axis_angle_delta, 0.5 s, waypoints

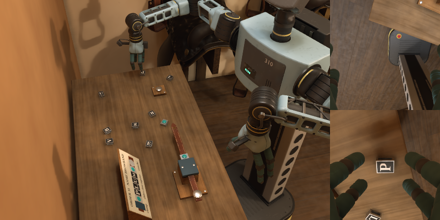R 317 -570 65, 0 1 -100, -61 -80 -1, 44, tips 19 -30 131, 19 30 131, -19 30 131, -19 -30 131. L 400 259 269, 0 0 -100, 0 -100 0, 112, tips 19 66 131, 19 -66 131, -19 -66 131, -19 66 131. Base. Camera 924 654 1071, -38 -61 -70, -84 54 -1

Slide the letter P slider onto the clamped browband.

right position: 0.1 -0.1 -4.9; rotation: -0.95 0.00 0.31 0.5; thumb: 0.0 0.0 0.0; index: 0.0 0.0 0.0; middle: 0.0 0.0 0.0; ring: 0.0 0.0 0.0
left position: 0.0 0.0 0.0
base: 0.0 0.0 0.0
